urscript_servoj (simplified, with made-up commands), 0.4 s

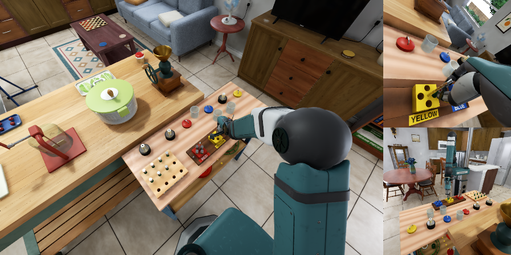R joints -54 41 111 -11 2, 383 475 83, 0 5 -100, 61 79 4, 2, tips 16 35 124, 17 59 125, 7 45 62. Torso joints 726. Base. Head 50 57. Camera -15 227 805, 35 42 -84, 77 -64 0
servoj([-0.9452, 0.7172, 1.9326, -0.1955, 0.0434])
rq_move(250)
set_thumb([0.016, 0.035, 0.124])
set_index([0.017, 0.059, 0.125])
set_middle([0.007, 0.045, 0.062])
set_torso([0.726])
set_base([0.000, 0.000, 0.0000])
set_head([0.8720, 0.9954])

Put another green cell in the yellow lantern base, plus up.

servoj([-0.9460, 0.7270, 1.9295, -0.2022, 0.0439])
rq_move(255)
set_thumb([0.017, 0.044, 0.122])
set_index([0.018, 0.051, 0.122])
set_base([0.000, 0.000, -0.0001])
